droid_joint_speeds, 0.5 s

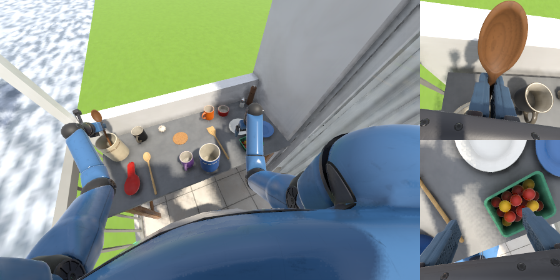R joints 20 17 97 0 -108 170, 526 -372 142, 11 -3 -99, -16 -99 1, 94. L joints 23 39 61 20 -59 152, 771 435 209, 71 -2 -70, -3 -100 0, 10. Torso joints 777. Base. Camera 98 -19 850, 52 -16 -84, -29 -96 0

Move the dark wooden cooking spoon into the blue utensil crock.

[0.24, -0.19, 0.27, -0.02, 0.56, 0.01, 0.00, -0.05, 0.25, 0.20, 0.04, -0.42, -0.01, 1.00, 0.000, 0.000, 0.000, 0.000]
